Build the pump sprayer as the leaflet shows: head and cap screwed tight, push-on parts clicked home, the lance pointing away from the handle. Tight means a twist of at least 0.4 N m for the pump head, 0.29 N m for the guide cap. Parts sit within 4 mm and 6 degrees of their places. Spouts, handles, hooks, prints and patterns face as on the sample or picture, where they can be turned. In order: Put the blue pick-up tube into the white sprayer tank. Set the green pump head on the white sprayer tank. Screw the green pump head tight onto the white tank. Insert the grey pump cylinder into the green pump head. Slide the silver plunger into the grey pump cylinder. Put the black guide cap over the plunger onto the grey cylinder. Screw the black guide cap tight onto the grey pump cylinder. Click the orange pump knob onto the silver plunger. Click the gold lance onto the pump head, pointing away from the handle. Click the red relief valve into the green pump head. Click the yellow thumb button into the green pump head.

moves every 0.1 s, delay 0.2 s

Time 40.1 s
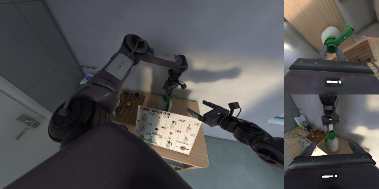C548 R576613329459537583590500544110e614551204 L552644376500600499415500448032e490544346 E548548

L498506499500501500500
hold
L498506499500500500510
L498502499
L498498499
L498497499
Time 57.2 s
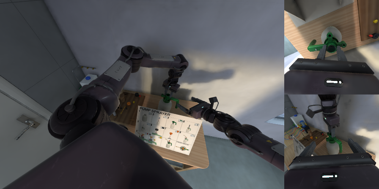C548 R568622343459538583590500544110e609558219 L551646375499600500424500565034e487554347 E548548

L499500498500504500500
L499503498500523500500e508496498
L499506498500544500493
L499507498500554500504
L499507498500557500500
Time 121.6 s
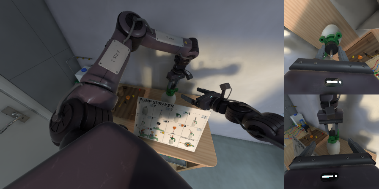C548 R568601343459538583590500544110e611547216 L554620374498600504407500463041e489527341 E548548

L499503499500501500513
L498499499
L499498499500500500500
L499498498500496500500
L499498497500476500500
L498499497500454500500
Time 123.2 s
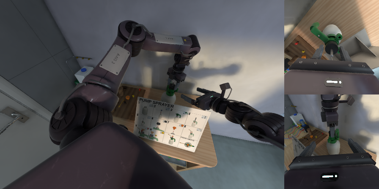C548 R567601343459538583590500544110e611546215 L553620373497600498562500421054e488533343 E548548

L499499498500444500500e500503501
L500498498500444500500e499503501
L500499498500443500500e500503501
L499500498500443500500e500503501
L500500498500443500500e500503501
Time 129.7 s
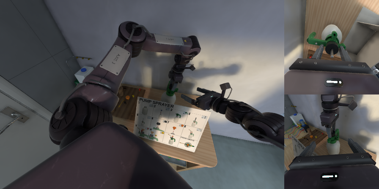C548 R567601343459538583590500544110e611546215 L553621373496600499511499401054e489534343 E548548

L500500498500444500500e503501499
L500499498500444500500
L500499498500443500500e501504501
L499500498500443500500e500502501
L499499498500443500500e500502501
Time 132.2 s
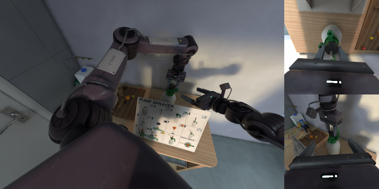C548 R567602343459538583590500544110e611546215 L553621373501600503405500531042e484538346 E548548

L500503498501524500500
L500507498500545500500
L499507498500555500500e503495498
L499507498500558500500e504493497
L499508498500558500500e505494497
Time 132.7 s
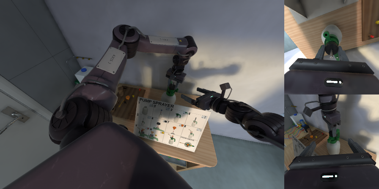C548 R568601343459538583590500544110e611546216 L554621374503600503428500569042e484536346 E548548

L499508498500558501500e507494496
L498507498500558501500e507498497
L498507498500558501500e507502498
L498507498500558501500e508505499
L498507498501558500500e509504499
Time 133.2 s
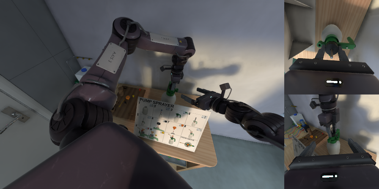C548 R568602343459538583590500544110e611547216 L554621373504600499527500596042e485531344 E548548

L498507498501557500500e509502498
L498507498501558500500e510505499
L498507498501558500500e510505499
L498507498500558500500e509504498
L498507499500557500500e509504498
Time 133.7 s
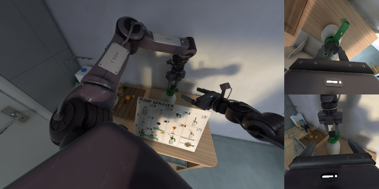C548 R568601343459538583590500544110e611547216 L554621373501600496598500521042e488531343 E548548

L498507499500557500500e509503498
L498507499500558500500e508503498
L498507499500558500500e507503498
L498507499500558500500e506503499
L498507499500558500500e504504500
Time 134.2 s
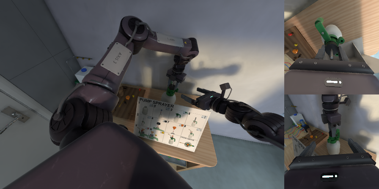C548 R568602343459538583590500544110e611547216 L554621373497600497565500424042e491530342 E548548

L498507499500558500500e503504500
L498507499500558500500e501505501
L498507499500558500500e500505502
L498507499500557500500e500504502
L499507499500557500500e500502501
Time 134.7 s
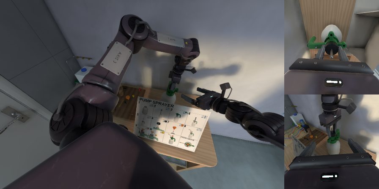C548 R568601343459538583590500544110e611546216 L553621374497600501463500407042e491529342 E548548

L499508499500554500500
L498508500500534500500
L498508499500513500500
hold
hold
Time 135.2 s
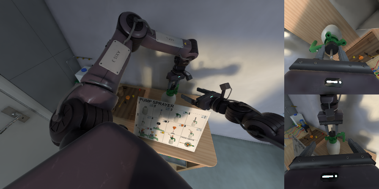C548 R568601343459538583590500544110e611547216 L554622374499600503407500464042e489528342 E548548

hold
L498499499500500500500
L498490499500496500500
L498479500500480500500
L499469498500465499500
L499466496500457499500
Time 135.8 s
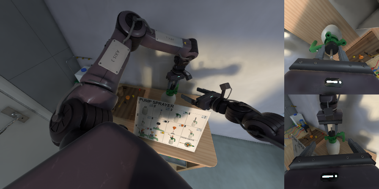C548 R568602343459538583590500544110e610546215 L553620373498600503407499463042e488527341 E548548

R498499498 L499467496500455499500
R496503505 L500470497500454500500e508493493
R493508514 L500472498500454500500e510486489
R488513526 L500472499501455500500e511483487
R483517534 L499471499501456501500e511486487
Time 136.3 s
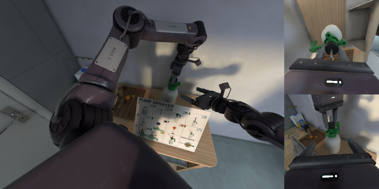C548 R567602344459538583590500544110e610547217 L553604373497600500461499408042e488523339 E548548

R480518538501500500500 L498476498500464501500e512488488
R480517538 L499483498500475500500e510490489
R483514531 L499491498501487500500e508495493
R487510523 L499496497
R491507516
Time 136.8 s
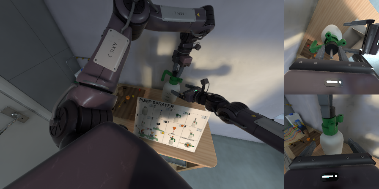C548 R558611363458537583589500545110e601555235 L553592373497600497531498405042e491515333 E548548

R493505511
R497502505
R499500500500500500493
hold
hold
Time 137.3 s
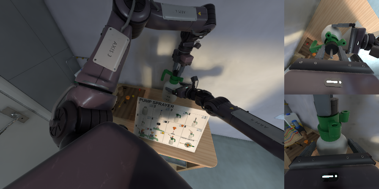C548 R553615372458537583589500545110e593560243 L553591373497600498534499406042e491514332 E548548

hold
hold
hold
hold
hold
hold
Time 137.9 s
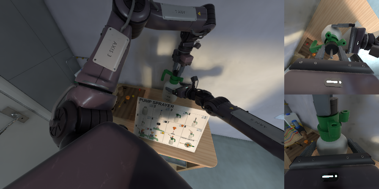C548 R553616372458537583589500545108e593560243 L553592373497600498534499406042e491514332 E548548

R500498498500500500493
R500498498500500500504
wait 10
R500498497 L499498497500506501500
L499498498500513501500
R500498497501500500500 L499498498501516501500
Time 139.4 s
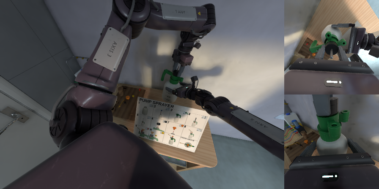C548 R553615372458538583589500545108e593560243 L553591373497600498534499406042e491514332 E548548

L498499498501517500500
L498499497501519500500
L499498498501519500500
R498498498 L499498498500518500504
L499499497500516500500
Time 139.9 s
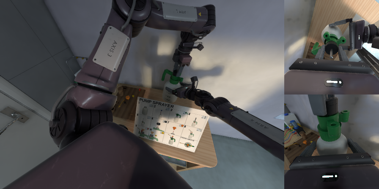C548 R554615372461537584590500543108e593560243 L553592373496600499509499400042e491513331 E548548

L500499497
L500499497500504500500
L499498497500503500504
hold
hold
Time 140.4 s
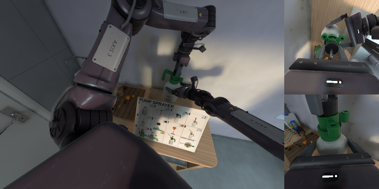C548 R554616372461537584591500543108e593560243 L553591373496600500490500401041e491512330 E548548

hold
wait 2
L500499497
hold
hold
R499498497500498500510
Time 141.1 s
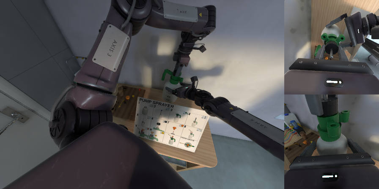C548 R554615372460537584590500543108e593560243 L553591373496600500489500401041e491511330 E548548

hold
hold
R499499498
hold
hold
hold
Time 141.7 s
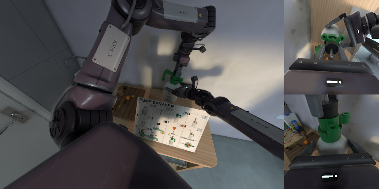C548 R553615372459537583590500544110e593560243 L553592373496600500487499401041e491512330 E548548

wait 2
R503496491
R507493484
R511489476
R514486470 L499499497
R517483464 L499506497
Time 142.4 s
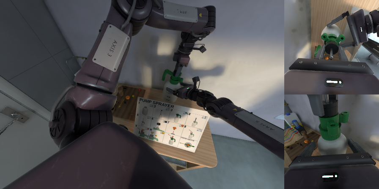C548 R555614369459537583590500544110e596559240 L553592373496600500487499401041e491511330 E548548

R518482461 L499516498
R518482460 L499528498
R518482460e516484464 L499536498
R519482460e513484463 L499540498e506525513
R519481460e511486462 L499539498500500501500e507529513
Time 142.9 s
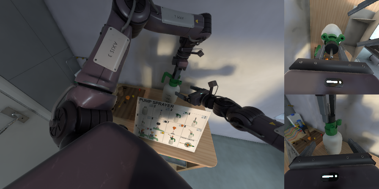C548 R564606351459537583590500544110e608551223 L553599373496600500487500401041e490515333 E548548

R517483462e508489463 L499531498e507527511
R516485466e506493466 L499522497
R512488474e503495476 L499514497
R507492483e501496486 L499509498
R502496491 L499504499
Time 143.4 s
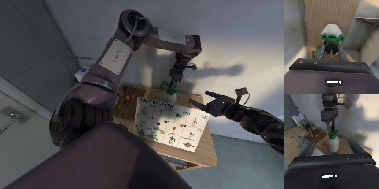C548 R574597331459537583590500544110e613543201 L553619373495600500487499401041e490527340 E548548

hold
hold
hold
hold
hold
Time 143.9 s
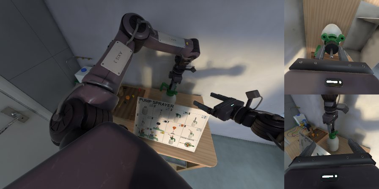C548 R576595327459537583590500544110e614542197 L553621373495600500487499401041e491528340 E548548

hold
R499500500
hold
hold
hold
L498501499500500500516
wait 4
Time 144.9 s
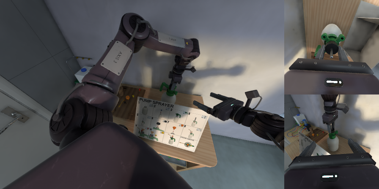C548 R576595327459537583590500544110e614542197 L553621373495600500487500401041e491528341 E548548

hold
hold
hold
L499489498
L496481499
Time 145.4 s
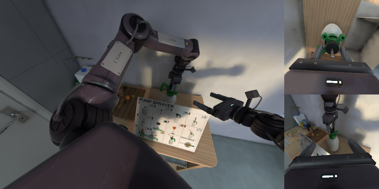C548 R576595327459537583590500544110e614542197 L553622373495600500487499401057e491528340 E548548

L481483502500498500500
L463490506500496499500
L449500510500494499500
L442509511500494499500
L441516511500494499500e452515510
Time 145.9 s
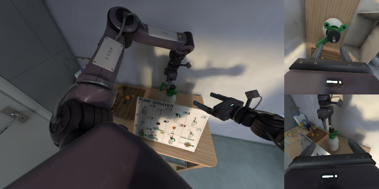C548 R576595327459537583590500544110e613542197 L542615375496600500491500400057e482525342 E548548

L443519511500493499503e453520507
L445522510500493500500e456525504
L446525509501494500500e459526501
L447528509501494500500e461528498
L448529509500494499500e466529496
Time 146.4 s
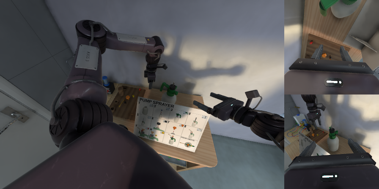C548 R576595327459538583590500544110e614542197 L511626382498600500504500400057e454533346 E548548

L449531509500494499500e468528493
L451533509500494499500e473526492
L453536508500494500500e477524492
L455537508501494500500e483518493
L461536507501494499500e491513495
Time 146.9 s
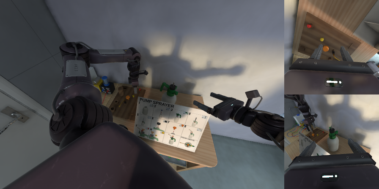C548 R576595327459538583590500544110e614542197 L483644388500600499515499401060e433549342 E548548

L469533505501495499500e497509498
L482527502e504508502
L494520500
L500510498
L501502498500500500500
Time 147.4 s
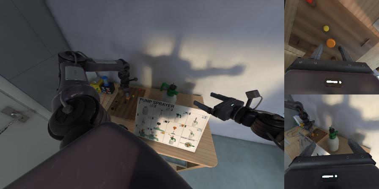C548 R577595327459538583590500544110e615542197 L467662391500600500523500403060e427556339 E548548

L500498498
hold
hold
hold
hold
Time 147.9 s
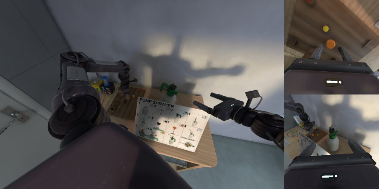C548 R577595327459537583590500544110e614542197 L467664391500600500523500403060e428556340 E548548

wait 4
L500499499
hold
hold
hold
L500504500500500500493
L500511501500500500490
L499516501
L499517500
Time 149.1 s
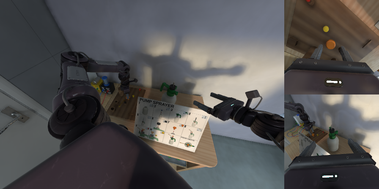C548 R577595327459537583590500544110e614542197 L467665391500600500523500403060e429557340 E548548

L500515499
L500511499
L500506498
L500501498
hold
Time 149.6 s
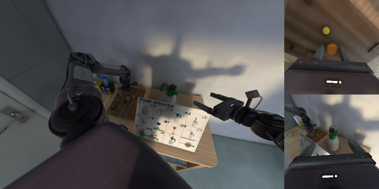C548 R577595327459538583590500544110e614542197 L467674392500600499523499403050e433559342 E548548

L500498499501500500476
hold
hold
hold
hold
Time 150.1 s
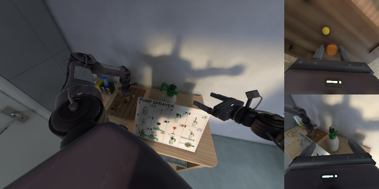C548 R577595327459537583590500544110e614542197 L467674392500600500523500403050e433559342 E548548

hold
hold
hold
L501490498
L505479497
L515468495
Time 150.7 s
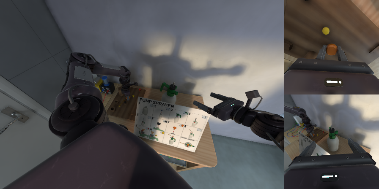C548 R577595327459538583590500544110e614542197 L467674392500600500523500403036e433559342 E548548

L524461493
L533456491
L538454490
L540454489
L541454489e521488509
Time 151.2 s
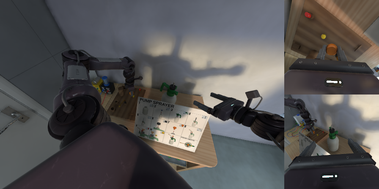C548 R577595327459537583590500544110e615542197 L480654389500600501523501403036e430556341 E548548

L541455489e525483510
L543456489e529478510
L544458488e533474509
L545458488e538469507
L545460488e542467504
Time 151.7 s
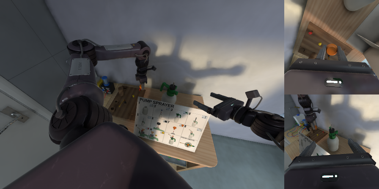C548 R576595327459538583590500544110e614542197 L503630384500600500523500403036e440547345 E548548

L547461488e544466500
L548463487e546467496
L549465487e549469492
L550467486e552472488
L551469486e554476484
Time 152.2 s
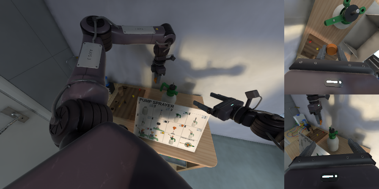C548 R576595327459538583590500544110e614542197 L528609378500600500523500403036e460530346 E548548

L549476487e553485483
L543485488e548492484
L526500492e531497489
L509510497500500499500
L499509500
